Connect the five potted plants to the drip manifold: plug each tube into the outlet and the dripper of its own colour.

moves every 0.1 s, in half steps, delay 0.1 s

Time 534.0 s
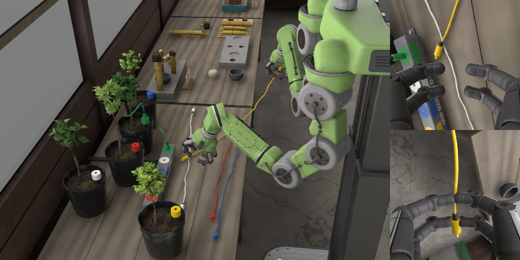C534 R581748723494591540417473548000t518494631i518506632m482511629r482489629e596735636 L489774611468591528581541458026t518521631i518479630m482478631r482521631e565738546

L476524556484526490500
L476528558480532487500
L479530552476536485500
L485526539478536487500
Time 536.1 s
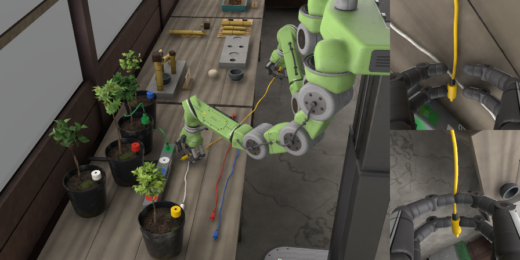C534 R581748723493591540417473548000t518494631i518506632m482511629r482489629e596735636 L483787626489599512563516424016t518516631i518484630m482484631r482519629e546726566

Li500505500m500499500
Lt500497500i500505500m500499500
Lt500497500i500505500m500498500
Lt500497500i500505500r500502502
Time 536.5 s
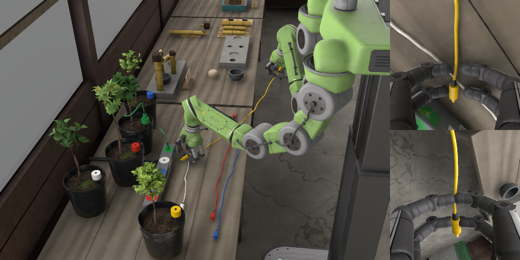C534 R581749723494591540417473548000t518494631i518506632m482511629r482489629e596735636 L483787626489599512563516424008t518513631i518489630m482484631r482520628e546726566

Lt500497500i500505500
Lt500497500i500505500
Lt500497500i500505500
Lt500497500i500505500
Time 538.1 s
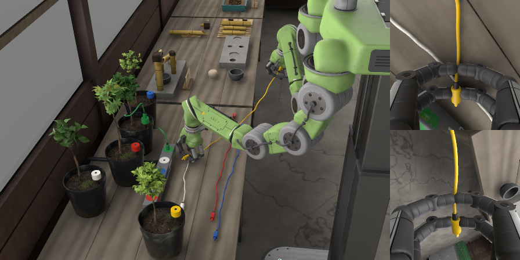C534 R581749723494591540417473548000t518494631i518506632m482511629r482489629e596735636 L483787626490599513563516424000t518508632i518496631m482491627r482513627e546726566

Li500537458
Lt501473473i500537457m500532471
hold
hold
Lt500472474i500537458
Lr500469474
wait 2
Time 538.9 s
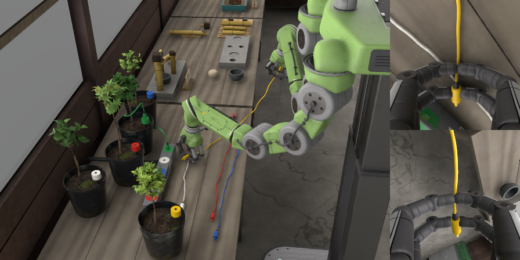C534 R581749723494591540417473548000t518494631i518506632m482511629r482489629e596735636 L483787627490599513563517424000t518508632i518496631m482491627r482514627e546726566

hold
hold
hold
Lt501472473i500537457
hold
hold
Lt500472473
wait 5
Lt500472472i500538456m500533470r500468474
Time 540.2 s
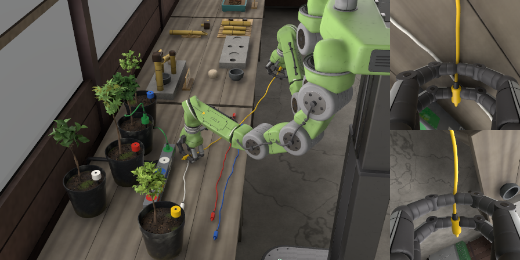C534 R581749723494591540417473548000t518494631i518506632m482511629r482489629e596735636 L483787626490599513563517424000t518507632i518496632m482491627r482514627e546726566

Lr500467473
Lt500471471i500538455m500534469
Lt500471469r500466471
Lt500471469m500535467
hold
Lt500470469
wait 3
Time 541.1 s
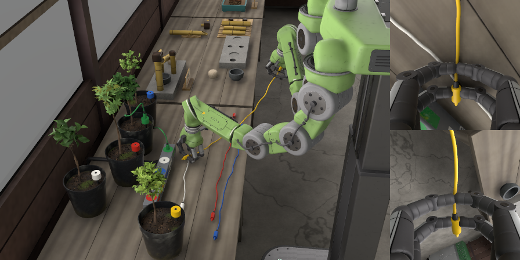C534 R581749723494591540417473548000t518494631i518506632m482511629r482489629e596735636 L483787627490599513563517424000t518507633i518496632m482491629r482514628e546726566

Lr500465470
hold
hold
Lm500535466
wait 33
R497498496 L501502496
R476502489499498504500 L501484496
R453506481497496510500 L502464498502498502500
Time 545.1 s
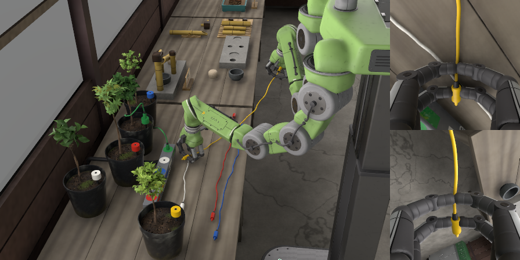C534 R578749722492592539417472548000t518494631i518506632m482511629r482489629e596735635 L483785626490599513563517424000t518507633i518496632m482491629r482513628e546726565

R431508470494494515500 L502442500505498503500
R416508462492492517500 L504430497507496505500
R400508454489492520500 L503420495511494504500
R393508449487492522500 L504422489515490504500
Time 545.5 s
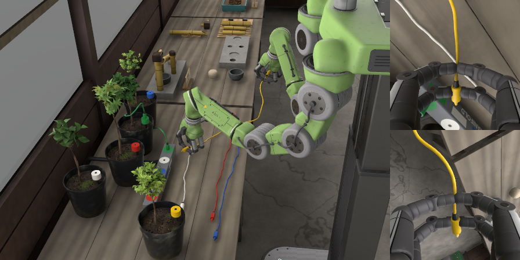C534 R562751716481592534418465546000t518494631i518506632m482511629r482489629e596734632 L483773626486597517564522427000t518507633i518496632m482491629r482513629e547725564

R388508442485492524500 L503426479519486503500
R389504435486492526500i500461455 L499438468522484501500
R393500429484492527500e499502492 L497448454526484498500
R398498422482490527500e499506496 L495456440528482498500
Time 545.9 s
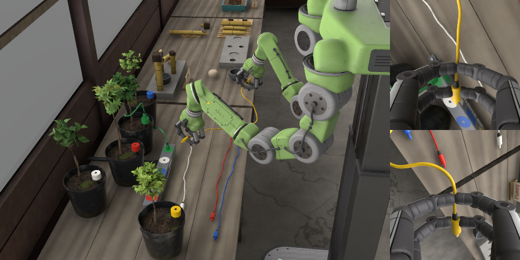C534 R535752701462590522423456546000t518494631i518506632m482511629r482489629e596733631 L483758619482593533572535440000t518508633i518496633m482491629r482513629e551727556

R401494418479492525500 L493462428530480498500
R404490413477492526500 L495468422532478497500
R410488408475492526500 L496472416532476495500
R415486405474492526500e503498495 L495474412532476495500r500465469e535524446
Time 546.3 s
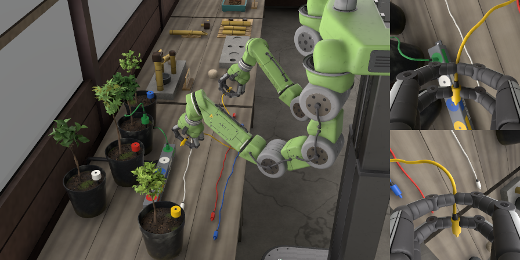C534 R518751685448585508428451549000t518494631i518506632m482511629r482489629e596733630 L481752606478585548580544459000t518508633i518496633m482491629r482513629e557731544

R423486402474494526500 L495474408532476495500
R426484398472494526500 L496476406532476495500
R430480393469494525500 L496476404532474497500
R435480390467494525500 L498478403534472497500
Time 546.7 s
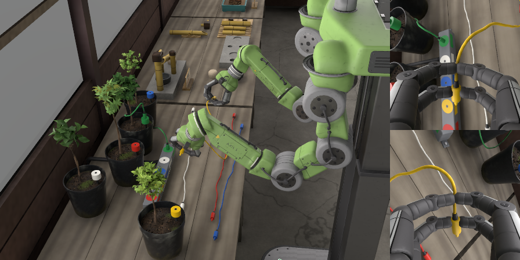C534 R499747661433573487435450557000t518494631i518506632m482511629r482489629e598734628 L480746584469571563587548489000t518508633i518496633m482491629r482513629e566735534

R441482387467496525500 L500476401534472497500
R445484385465496525500 L501476399534472497500
R447490385463496524500 L503476398534470499500
R447496385461496524500 L503478396536468499500
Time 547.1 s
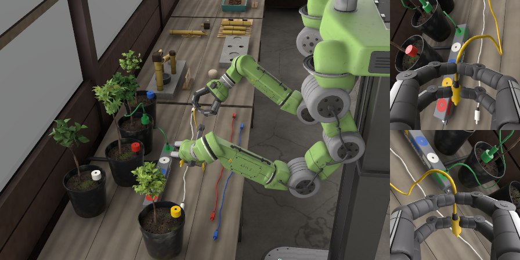C534 R489744640424559472440454566000t518494631i518506632m482511629r482489629e601735626 L479741566458557571587546515000t518508633i518496633m482491629r482513629e576737530

R449506384461498524500 L505476396536466499500
R451516386461500524500 L507476396536466501500
R451524388461502522500 L509478396536466501500
R454528392462502520500 L507478398536468501500
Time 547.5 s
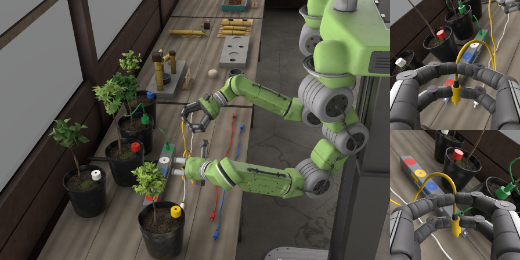C534 R476747613416534458447467578000t518494631i518506632m482511629r482489629e604739627 L480735542438535570578536550000t518508633i518496633m482491629r482513629e583737531

R454530394464504517500 L506480400535468503500
R454530396464508517500 L506482402535468503500
R455530399466510517500 L505484408535470503500
R457532403468512515500 L504484415535472503500
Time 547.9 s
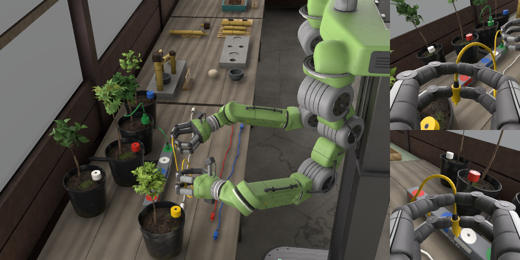C534 R468752594412516456453480586000t518494631i518506632m482511629r482489629e600742628 L481731524425519563566524571000t518508633i518496633m482491629r482513629e585738532

R457532411471514510500 L497490426535474503500
R456530422473516508500 L489496441533478503500i500538454
R456526436479518507500 L483502464527484502500
R457526454482518505500 L479506483522488501500
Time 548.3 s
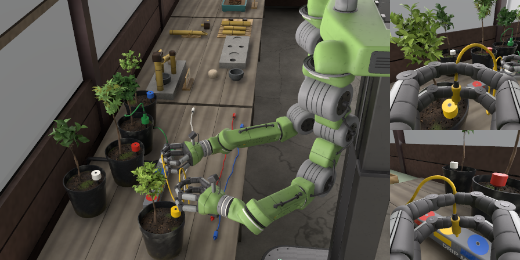C534 R458758577407502464464494593000t518494631i518506632m482511629r482489629e589746625 L479729511416504553554507584000t518508633i518496633m482491629r482513629e584739532

R461522471488516502500 L478510499516492500500
R470516486492514499500 L479512509512494498500
R483510496 L487508510
hold
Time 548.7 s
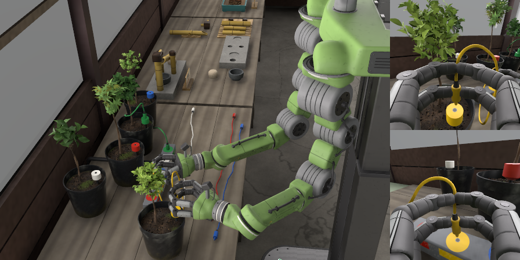C534 R451761573404500473473500596000t518494631i518506632m482511629r482489629e581746621 L474732511413500550550499587000t518508633i518496633m482491629r482513629e584739532

R502500502
hold
hold
L502498502
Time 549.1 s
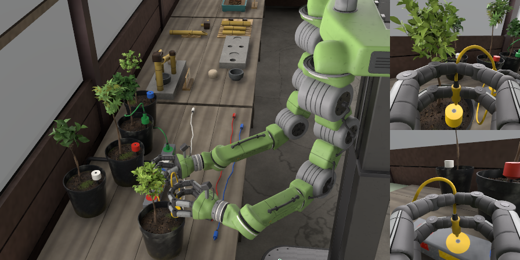C534 R451761573404500473473500596000t518494631i518506632m482511629r482489629e581746621 L474731511413500550550499587000t518508633i518496633m482491629r482513629e585739532

R503500504 L503498504
R503502506 L505496505
hold
L502498502500500502500
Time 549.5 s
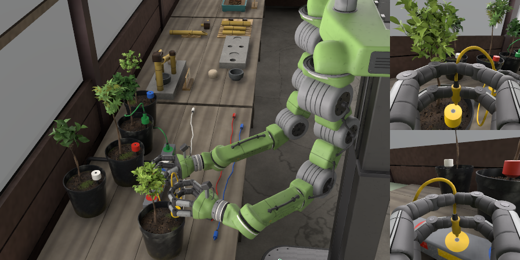C534 R452762573404501473473500596000t518494631i518506632m482511629r482489629e581746621 L474731511413500550550499587000t518508633i518496633m482491629r482513629e585739532

L502498502
hold
hold
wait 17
R499504504492500501500 L502506498498500502500
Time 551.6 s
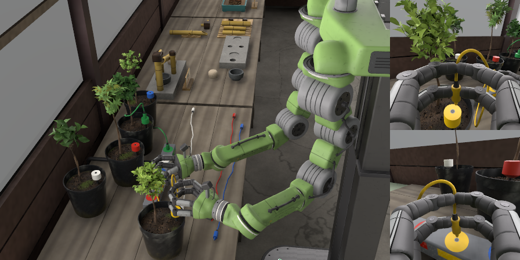C534 R451762573404500473473500596000t518494631i518506632m482511629r482489629e581746621 L474731512413500550550499587000t518508633i518496632m482491629r482513629e585739532

R497508505488500500500 L499512494497502505500
R498508502490500499500 L499514496497502505500
R500506500 L500512498
R504510501 L502510500
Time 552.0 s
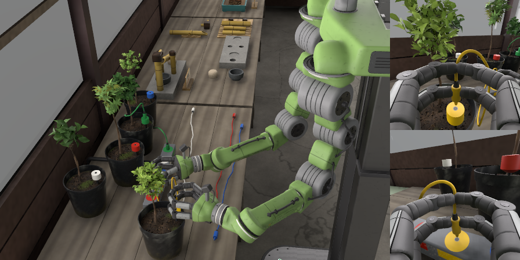C534 R451763574404499473473506596000t518494631i518506632m482511629r482489629e580747621 L474734511414499551551502586000t518508633i518496632m482491629r482513629e584740531

R504510501 L504512501
R502514502 L505514503
R500514502 L502514502
R502514502 L500512502
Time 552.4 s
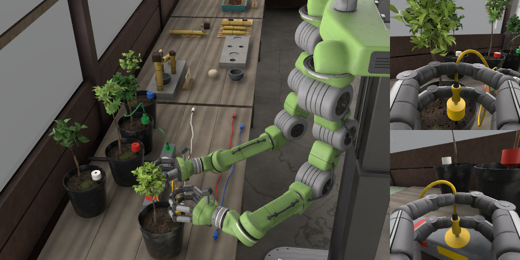C534 R451765574404498473473506596000t518494631i518506632m482511629r482489629e579747620 L474736511414498551551502586000t518508633i518496632m482491629r482513629e584740531

hold
hold
L502500500
L502494500
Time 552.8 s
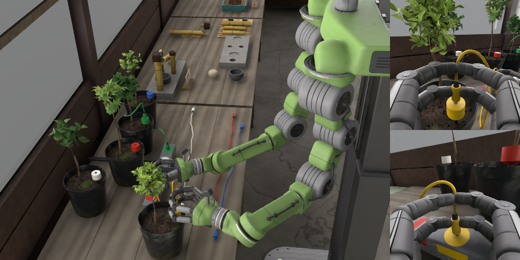C534 R451766574404498473473506596000t518494631i518506632m482511629r482489629e579747620 L474736511414498551551502586000t518508633i518496632m482491629r482513629e584740531

L500494502
L499496504r500465468
L499502504
L498506502
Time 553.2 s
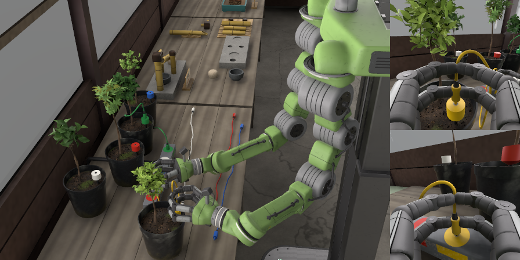C534 R451766574404498473473506596000t518494631i518506632m482511629r482489629e579747620 L474736511414498551551502586000t518508633i518496632m482491629r482513629e584740531

L498512502
L498516502
L498516502
hold
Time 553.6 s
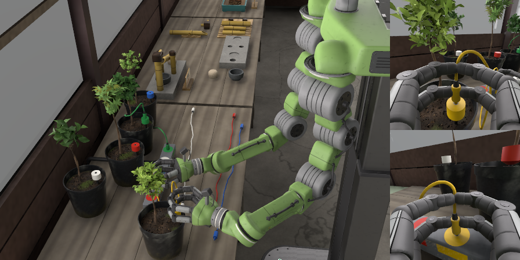C534 R451766574404498473473506596000t518494631i518506632m482511629r482489629e579747620 L474737511414498551551503586000t518508633i518496633m482491629r482513629e584740531

hold
hold
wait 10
R500518500 L498520502
R500528500 L498530502
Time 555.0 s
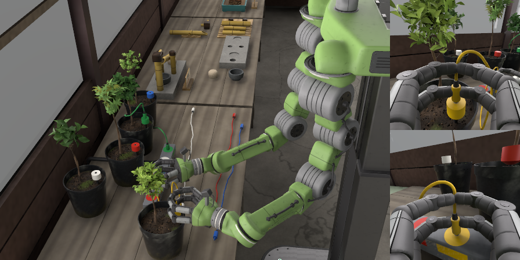C534 R451766574404498473473506596000t518494631i518506632m482511629r482489629e579747620 L474737511414498551551503586000t518508633i518496633m482491629r482513629e584740531

R502538500 L498538502
R502544500 L496546503
R500546500 L494546503
R500540500 L496544503m500536464
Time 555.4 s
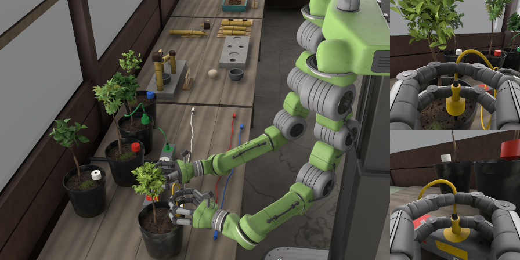C534 R451767574404496473473506596000t518494631i518506632m482511629r482489629e578746620 L473739511414497550550504586000t518508633i518496633m482490630r482512629e583741531

hold
R500538498 L499540504
R500524498 L501526504
R500508500 L502512502
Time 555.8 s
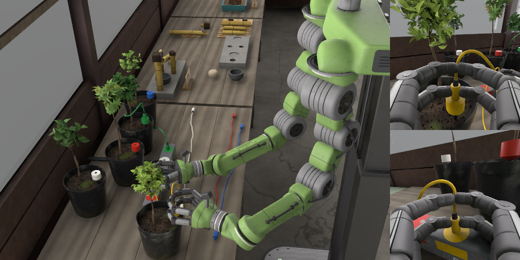C534 R451767574404497473473506596000t518494631i518506632m482511629r482489629e578747620 L473739511414497551550504586000t518508633i518496633m482490630r482512629e583741531

R500506498 L502508502
R500506498
hold
hold
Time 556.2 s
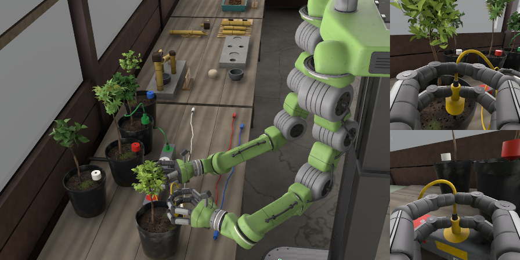C534 R451767574404499473473506596000t518494631i518506632m482511629r482489629e579747620 L473739511414498551551503586000t518508633i518496633m482490630r482513630e584741531

hold
hold
hold
Lr500466467
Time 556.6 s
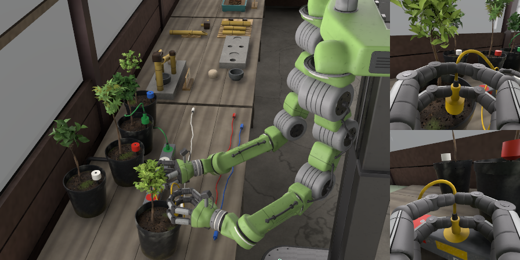C534 R451767574404499473473506596000t518494631i518506632m482511629r482489629e579747620 L473739511414497551551503586000t518508633i518496632m482490630r482512630e584741531

hold
Lm500536463
hold
hold
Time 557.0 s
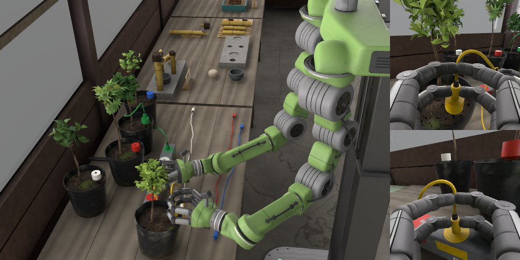C534 R451767574404499473473506596000t518494631i518506632m482511629r482489629e579747620 L473739511414497551551503586000t518508633i518496632m482490630r482512630e584741531

hold
hold
hold
hold
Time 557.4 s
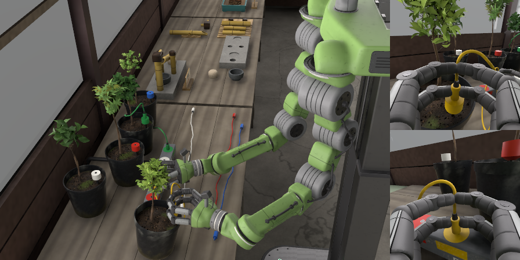C534 R451767574404499473473506596000t518494631i518506632m482511629r482489629e579747620 L473739511414497551551504586000t518508633i518496632m482490630r482512630e584741531

hold
hold
hold
hold
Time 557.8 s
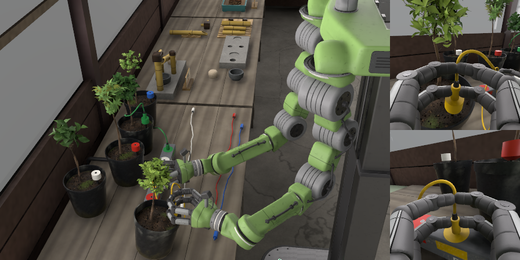C534 R451767574404499473473506596000t518494631i518506632m482511629r482489629e579747620 L473739511414497551551504586000t518508633i518496632m482490630r482512630e584741531

hold
R500498498 L502498500
R502492498 L500490500
R502490498 L500488500
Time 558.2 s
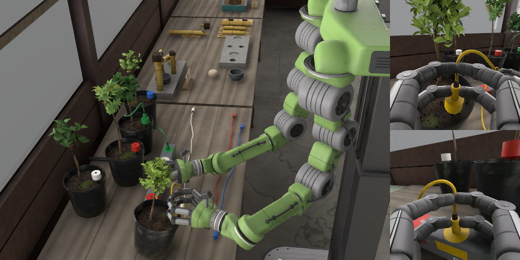C534 R451767574404499473473506596000t518494631i518506632m482511629r482489629e580747621 L473739511414498551551503586000t518508633i518496632m482490630r482512630e584741531

L504490499
R502490500 Lm500536464
hold
R502496500 L504496499
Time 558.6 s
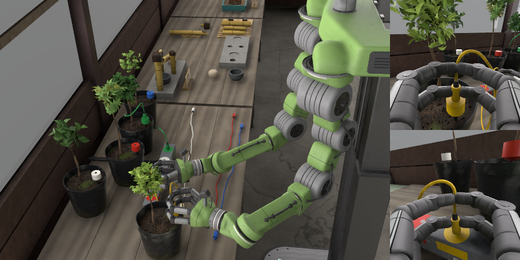C534 R451767574404499473473506596000t518494631i518506632m482511629r482489629e580747621 L472738511414499551551502586000t518508633i518496633m482491630r482513629e584741531

R502500500 L504502501
R502502500
hold
Lm500536464
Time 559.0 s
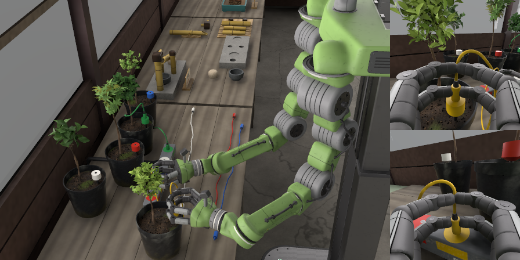C534 R451767574404499473473506596000t518494631i518506632m482511629r482489629e579747620 L472738511414498551551502586000t518508633i518496633m482491630r482513629e584741531

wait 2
L504498501
L504494501
L504492499
hold
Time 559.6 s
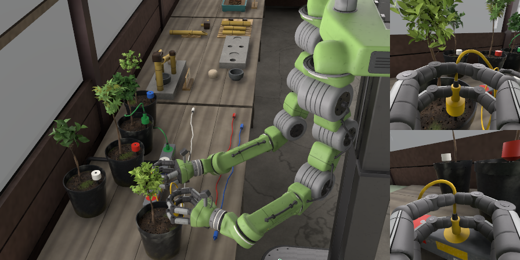C534 R451767574404499473473506596000t518494631i518506632m482511629r482489629e579747620 L472738511414499551551502586000t518508633i518496632m482491630r482513629e584741531

hold
hold
L502496502
L502502502
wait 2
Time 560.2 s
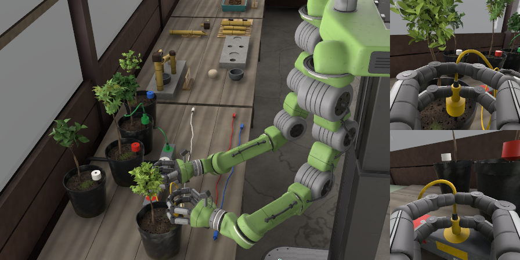C534 R451767574404499473473506596000t518494631i518506632m482511629r482489629e579747620 L472738511414498551551502586000t518508633i518496633m482491630r482513629e584741531

hold
Rt501524477i500463461m500466471r500535470 Lt500472472i500535460m500533469r500468472
Rt501510489i500479481m500480487r500520486 Lt500486485i500519480m500519485r500481486
Rt500492498i500505496m500501499r500499499 Lt500506496i500493495m500497498r500500498
Rt500486499i500515498m500510501r500490501 Lt500513498i500483498m500488501r500508501
Rt500485500i500518499m500511501r500488501 L502502500t500515499i500481500m500487501r500510502
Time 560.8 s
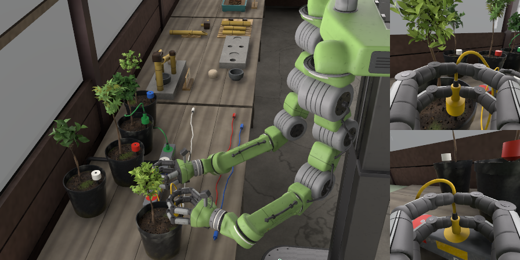C534 R451767574404499473473506596001t519490629i518506630m482513629r482488629e579747620 L473738511414498551551502586000t518510630i518494629m482488629r482513629e584741531

Rt500490501m500511501r500488501 Lt500511501m500488502r500510503
Rt500497501i500506501m500504501r500495501 Lt500503500i500494501m500495501r500504501
Ri500501501m500500501r500500501 Lm500500501
Rt500501500r500502500 Li500501500m500502500r500499500
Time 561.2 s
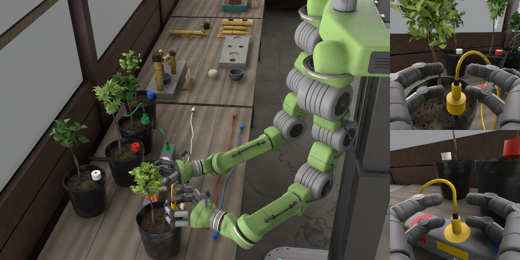C534 R451768573404499473473506596029t519478631i518522630m482523630r482477631e579747620 L472739511414499551551502586029t518522631i518478631m482477631r482523631e584741531

Rt500501500i500499500
Rm500499500 Lr500499500
hold
hold
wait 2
